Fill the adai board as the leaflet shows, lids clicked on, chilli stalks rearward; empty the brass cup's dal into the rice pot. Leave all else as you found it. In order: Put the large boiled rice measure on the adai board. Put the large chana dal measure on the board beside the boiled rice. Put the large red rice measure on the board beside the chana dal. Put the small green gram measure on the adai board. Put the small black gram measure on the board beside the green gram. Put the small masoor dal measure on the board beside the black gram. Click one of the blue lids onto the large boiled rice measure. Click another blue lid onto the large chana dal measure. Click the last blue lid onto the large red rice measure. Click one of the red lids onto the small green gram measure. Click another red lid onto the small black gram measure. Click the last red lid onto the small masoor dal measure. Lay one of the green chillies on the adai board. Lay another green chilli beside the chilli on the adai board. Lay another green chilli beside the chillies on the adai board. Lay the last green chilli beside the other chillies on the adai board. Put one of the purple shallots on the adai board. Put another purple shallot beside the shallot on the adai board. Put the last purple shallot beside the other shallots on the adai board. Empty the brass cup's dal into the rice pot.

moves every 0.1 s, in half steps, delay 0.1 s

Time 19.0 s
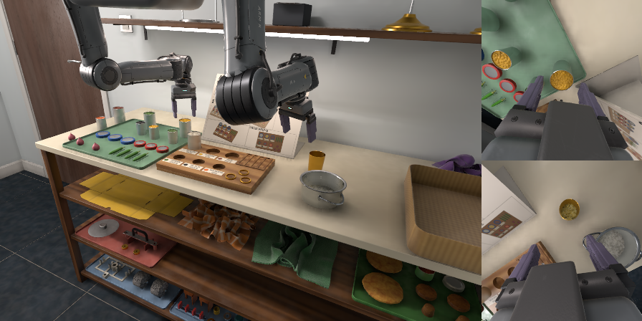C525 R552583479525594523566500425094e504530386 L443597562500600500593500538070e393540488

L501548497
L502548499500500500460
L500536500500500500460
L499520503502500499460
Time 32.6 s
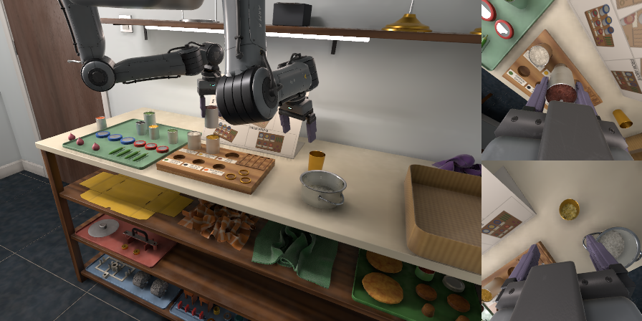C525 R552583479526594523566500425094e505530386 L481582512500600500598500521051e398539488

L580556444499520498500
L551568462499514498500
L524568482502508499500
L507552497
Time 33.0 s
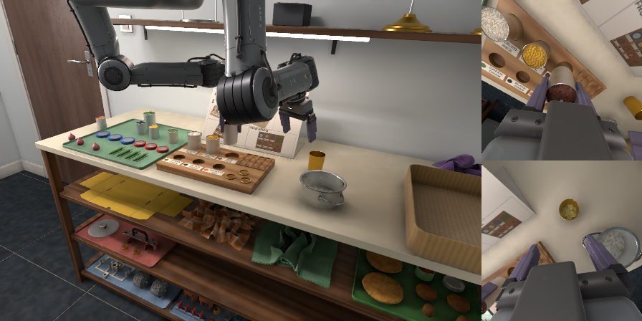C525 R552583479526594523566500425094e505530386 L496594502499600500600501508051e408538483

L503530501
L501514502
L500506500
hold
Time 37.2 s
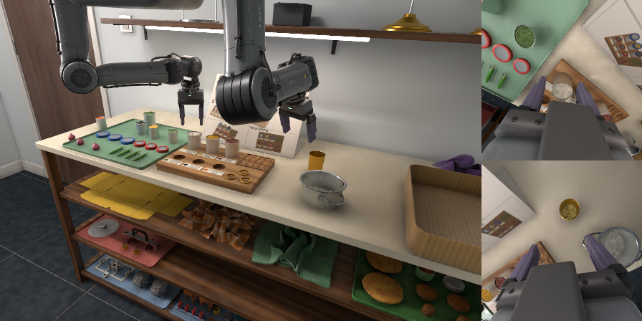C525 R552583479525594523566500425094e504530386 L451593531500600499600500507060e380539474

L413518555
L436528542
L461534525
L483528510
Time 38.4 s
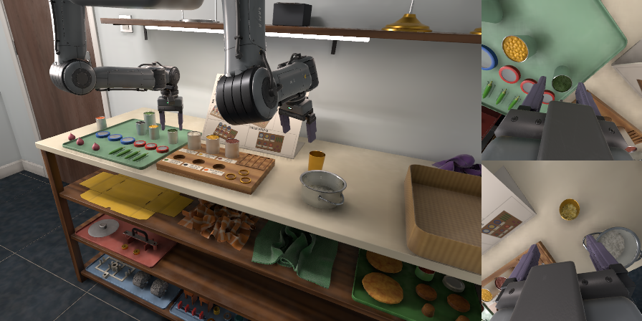C525 R552583479525594523566500425094e505530386 L433605542500600500600500508060e382539469

L500536500502500499460
L500520500500500500460
L500508500
L500502500500500500460
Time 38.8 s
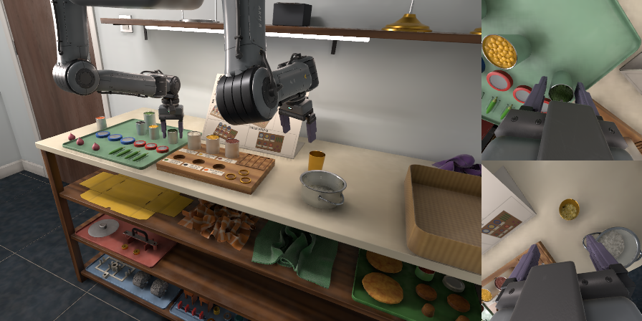C525 R552583479525594523566500425094e505530386 L433613542500600500600500508043e384539468

L500500500500500500490
L500500500500500500490
L500500500500500500490
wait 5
L501480497
L503458492
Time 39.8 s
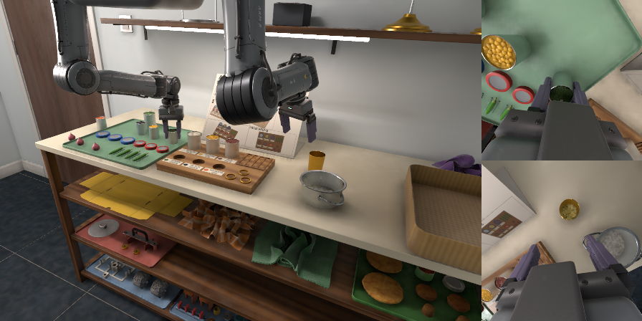C525 R552583479525594523566500425094e504530386 L433613542500600500600500508041e384539468

L509442469
L520434439
L527444414
L532460400
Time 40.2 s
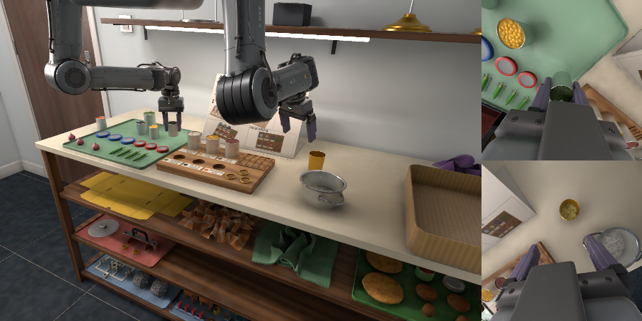C525 R552583479525594523566500425094e504530386 L436600532500600500600500508041e373538466

L535474392
L537484391
L537500393
L535518401
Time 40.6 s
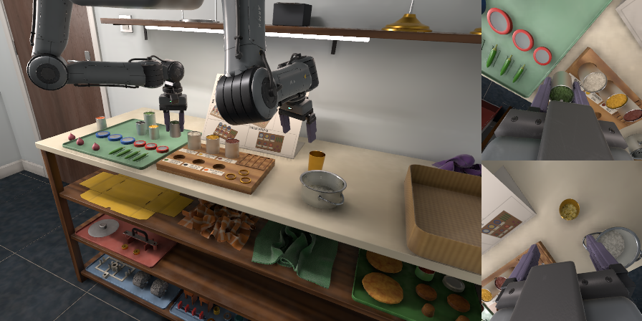C525 R552583479525594523566500425094e504530386 L444595509499600500600500507041e362535472

L523536429
L513544458
L508536480
L504524494
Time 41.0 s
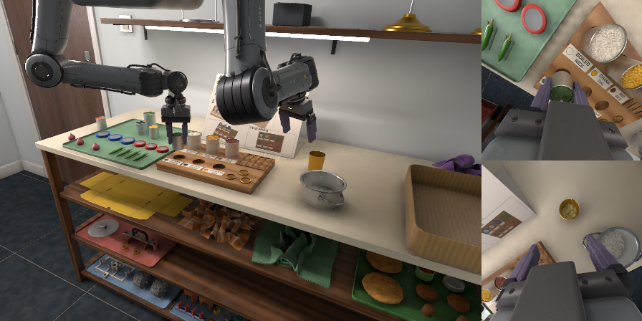C525 R552583479525594523566500425094e505530386 L448603495500600500600500508041e363536473

L501512502
L499506503
hold
L500500500
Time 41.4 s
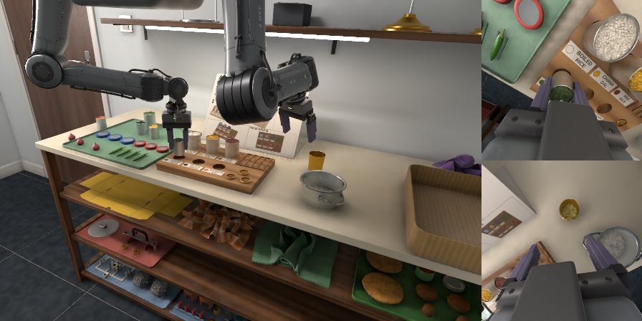C525 R552583479525594523566500425094e504530386 L448605495500600500600500508041e363536472

hold
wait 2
L500504500
L502508499
L501510497
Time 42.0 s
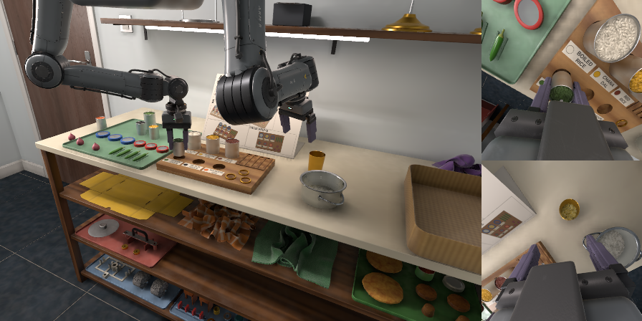C525 R552583479525594523566500425094e504530386 L448606495500600500600500508041e363536472

L501512497
L500512500
L500510500
L500510500
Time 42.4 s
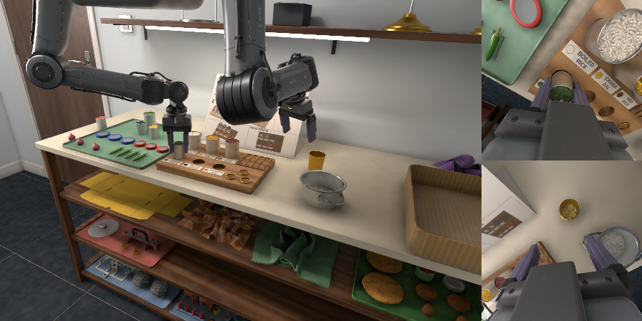C525 R552583479525594523566500425094e504530386 L448609495500600500600500508041e364536470

L500510500
L500510500
L500510500
L500510500500498500500
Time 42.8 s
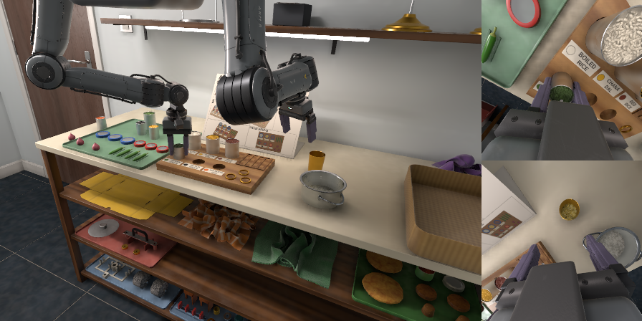C525 R552583479525594523566500425094e504530386 L448611494500600500600500507041e365536469

L500506500
hold
hold
L500502500500500500512
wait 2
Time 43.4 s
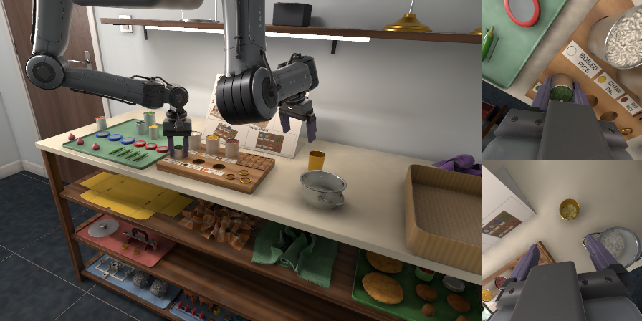C525 R552583479525594523566500425094e505530386 L448612494500600500600500508041e365536469

hold
hold
hold
L500494500
L500476500
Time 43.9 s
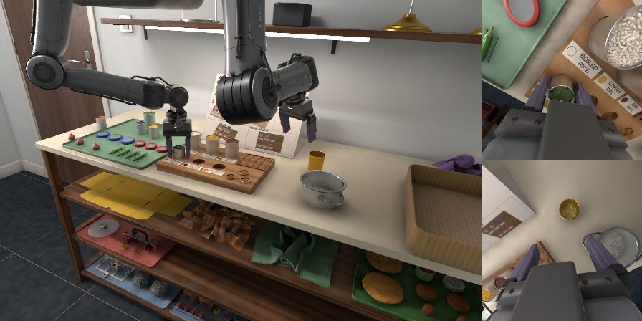C525 R552583479525594523566500425094e504530386 L448612494500600500600500508053e365536469

L495456507500500500507
L483440524
L467436542
L449450564
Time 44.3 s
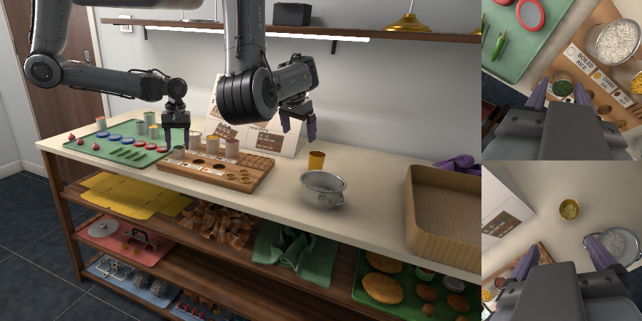C525 R552583479525594523566500425094e504530386 L446601498500600500600500508053e360535471

L435468582
L428484590
L425494594
L425498594
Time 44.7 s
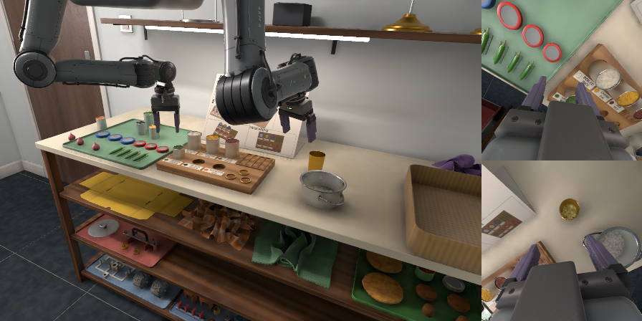C525 R552583479525594523566500425094e504530386 L432595516500600499600500508060e364533458

L423500595
L423500595
L425500594
L425500594
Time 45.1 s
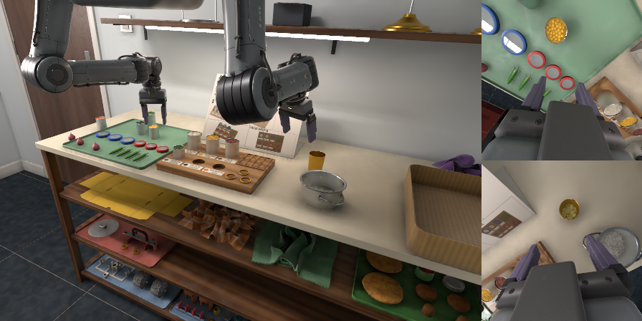C525 R552583479525594523566500425094e504530386 L417595534500600499600500508060e374535455

L425502594
L427504593
L432510586
L449522564
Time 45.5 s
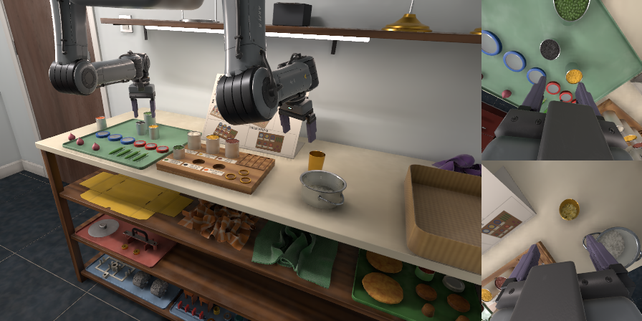C525 R552583479525594523566500425094e505530386 L399595557500600500600500508060e387540469

L468532540
L485530519
L496518506
L500508500
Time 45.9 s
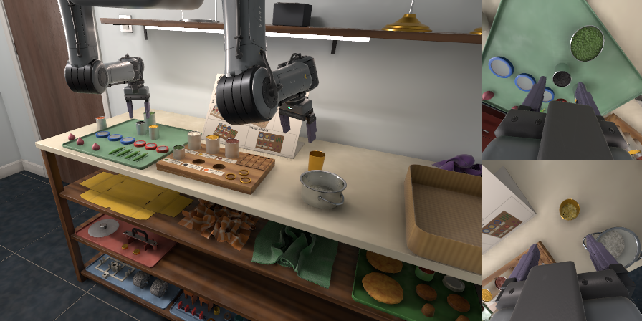C525 R552583479525594523566500425094e505530386 L393601564500600499600500508060e389540474

hold
hold
L502518499
L504536498
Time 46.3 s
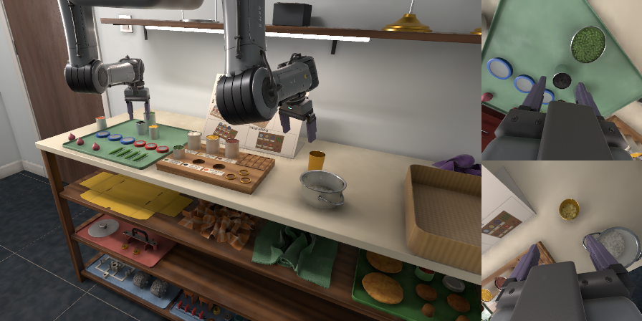C525 R552583479525594523566500425094e504530386 L393602564500600500600500508060e389540474

L504548498
L502548499500500500460
L500534500500500500460
L500520500502500499460
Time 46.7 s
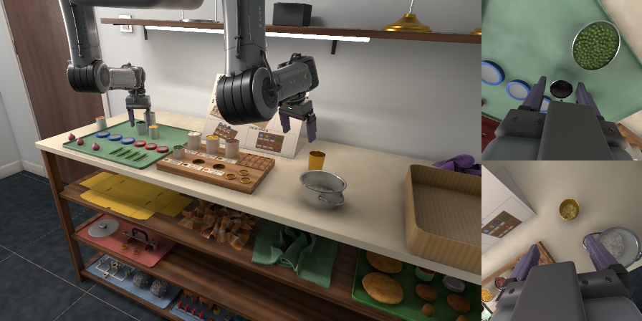C525 R552583479525594523566500425094e504530386 L393612564500600499600500508060e390540476

hold
L499502498500500500500
L498500501500500500460
L500500500500500500490
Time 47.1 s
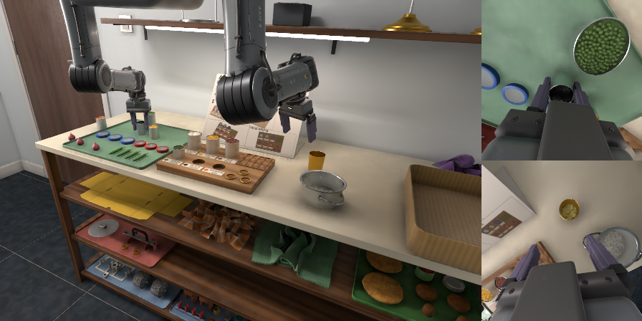C525 R552583479525594523566500425094e505530386 L393613564500600500600500508041e391540475

L500500500500500500490
L500500500500500500490
hold
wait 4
L500478500
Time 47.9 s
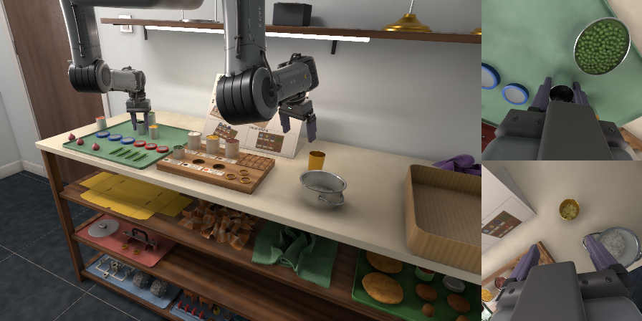C525 R552583479525594523566500425094e504530386 L393613564500600500600500508041e391540475

L504454498
L516428483
L535416463
L557430439
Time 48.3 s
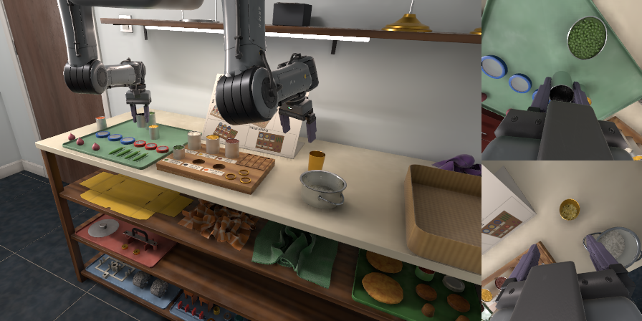C525 R552583479525594523566500425094e504530386 L397599560500600501600500508041e388540470

L575450422
L584470411
L586482407e453486458
L587492409
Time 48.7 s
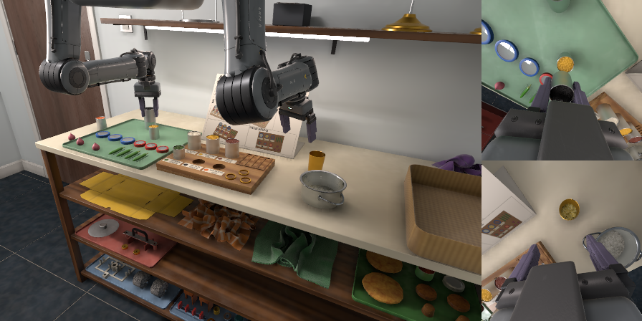C525 R552583479525594523566500425094e504531387 L415591541499600501600500508041e377537459

L587498409
L589500408
L589502408
L589502408
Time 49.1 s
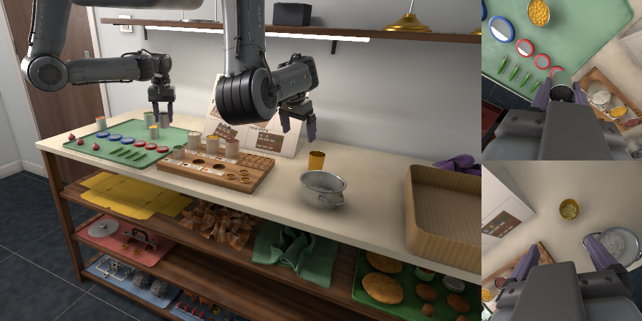C525 R552583479525594523566500425094e504531387 L434591521500600501600500508041e365535463

L588502407
L586504407
L586508407
L585520410
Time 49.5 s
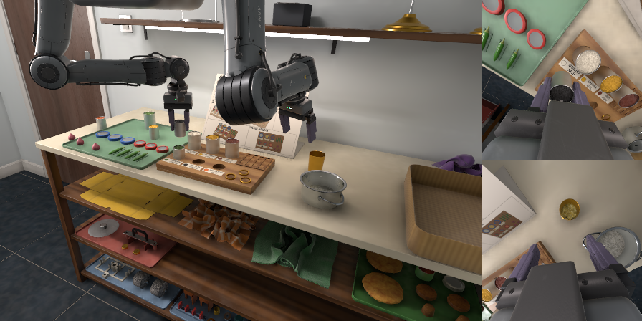C525 R552583479525594523566500425094e504531386 L453592501500600501600500508041e366537477

L582532416
L563546437
L539552461
L517542481
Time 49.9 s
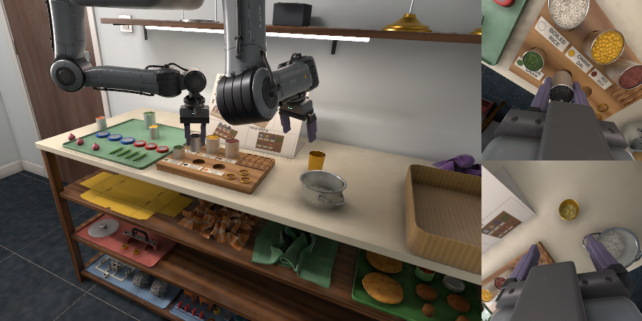C525 R552583479526594523566500425094e504531386 L466601487500600500600500508041e377539479

L505526493
L500514500
L499508503
hold
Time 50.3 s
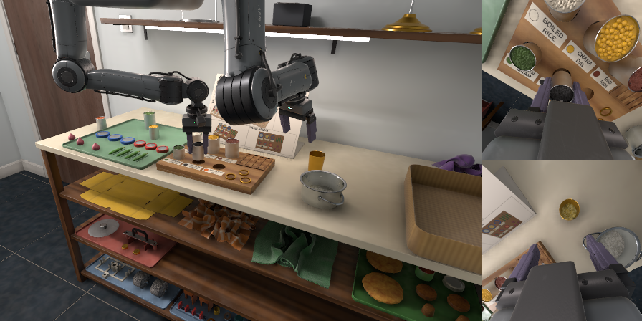C525 R552583479525594523566500425094e504531387 L467605486500600500600500508041e378539478

hold
hold
L502502499
L501506497
L501510497
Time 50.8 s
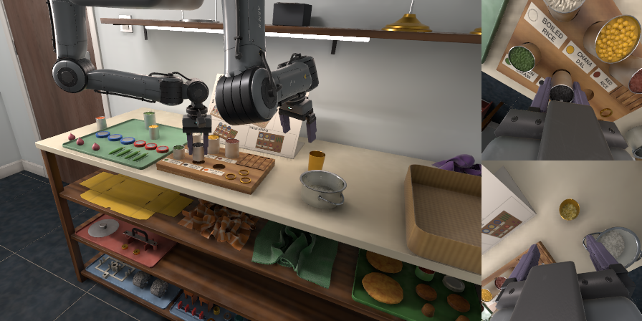C525 R552583479525594523566500425094e504531387 L467606486500600500600500508041e378540478

L499512498
L500510500
L500510500
L500510500
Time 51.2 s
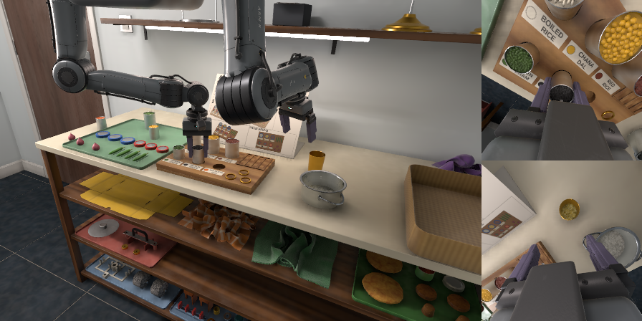C525 R552583479525594523566500425094e504531387 L467608486500600500600500508041e378540477

L500510500
L500510500
L500510500
L500510500
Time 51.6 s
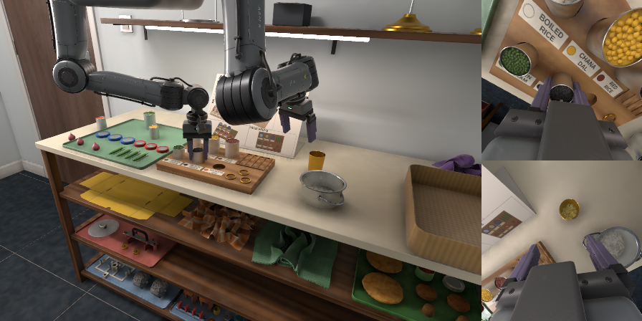C525 R552583479525594523566500425094e504531387 L467611486500600500600500508041e379540477

L500508500
hold
hold
L501502502500500500512
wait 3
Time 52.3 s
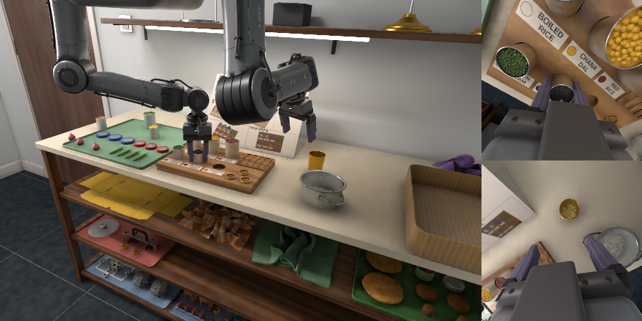C525 R552583479525594523566500425094e504531386 L467612486500600500600500508041e379540476

hold
hold
hold
L500484500
L498464501500500500507
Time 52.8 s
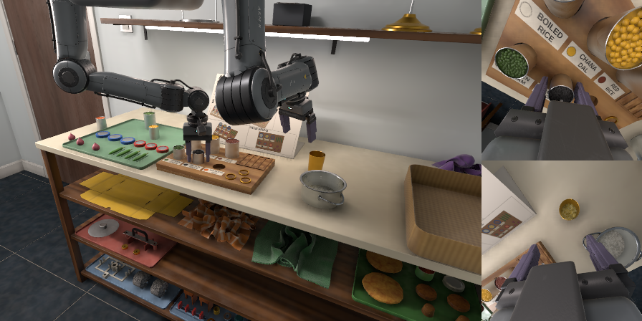C525 R552583479525594523566500425094e504531387 L467612486500600500600500508053e379540477

L486446513
L467434529
L444444549
L424464568
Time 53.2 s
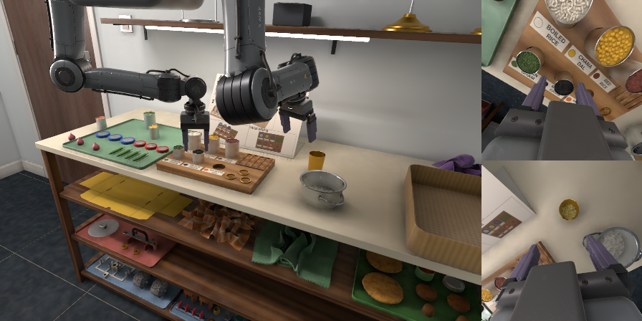C525 R552583479525594523566500425094e504531387 L462599491501600500600499508060e371538478

L413480577
L410492581
L411498583
L411500583
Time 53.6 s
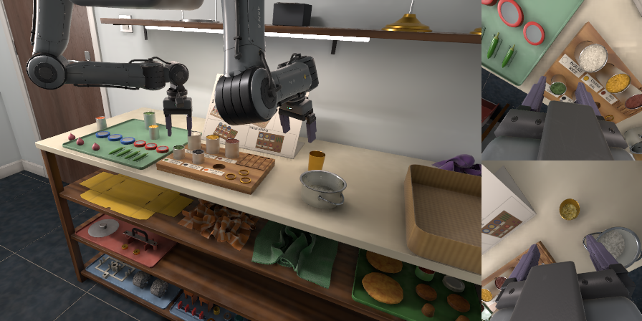C525 R551583479525594523566500425094e504531387 L443595508500600500600500508060e363535466

L409502584
L408502582
L408502582
L409502584
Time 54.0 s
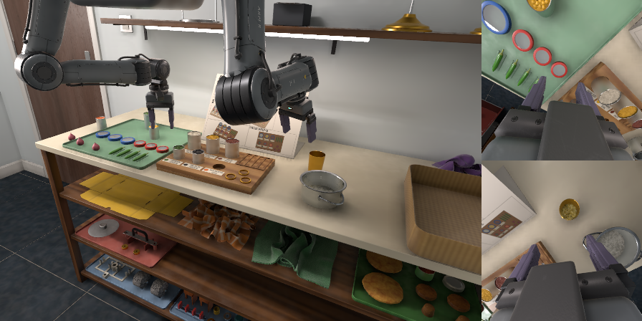C525 R552583479525594523566500425094e504531387 L423595526501600500600499508060e371534453

L407502584
L409500584
L409500584
L409500584
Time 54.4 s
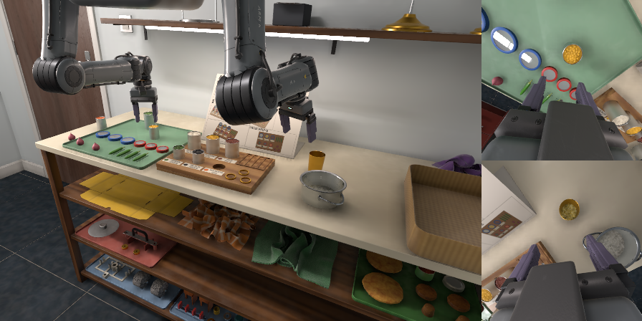C525 R552583479525594523566500425094e504531386 L403595544501600500600499508060e385537457

L409502584
L409502584
L411500583
L411500583
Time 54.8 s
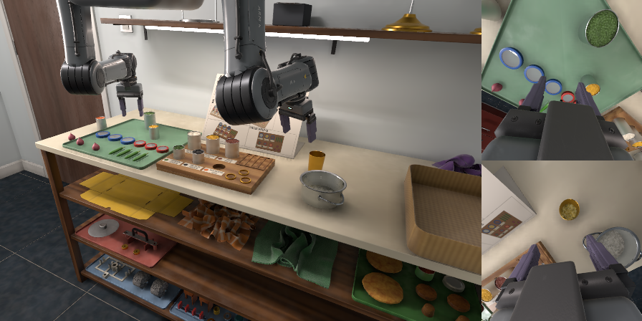C525 R552583479525594523566500425094e504531386 L383596562500600500600500508060e390540474

L411500583
L409500584
L409500584
L411500583
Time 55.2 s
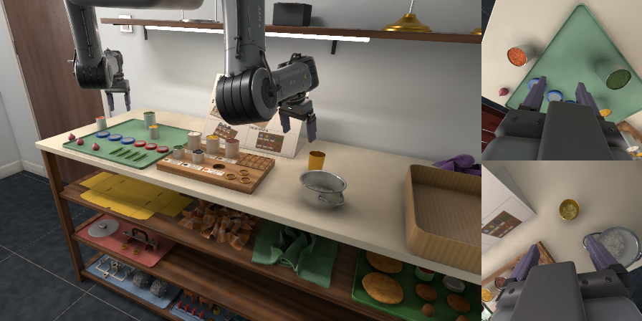C525 R552583479525594523566500425094e504531386 L363596580500600500600500508060e385539495

L411500583
L412504580
L427514566
L449528547
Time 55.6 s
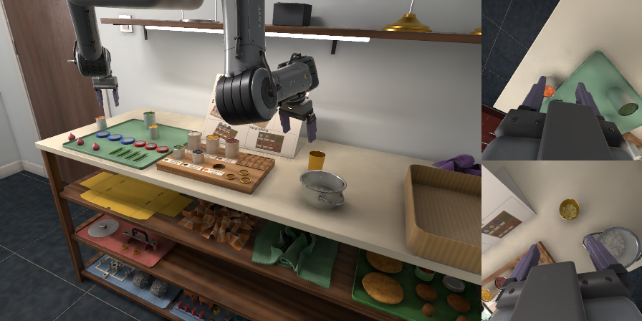C525 R552583479525594523566500425094e504531387 L344597598500600500600500508060e375531516

L474532524
L491526509
L501514502
L502506499
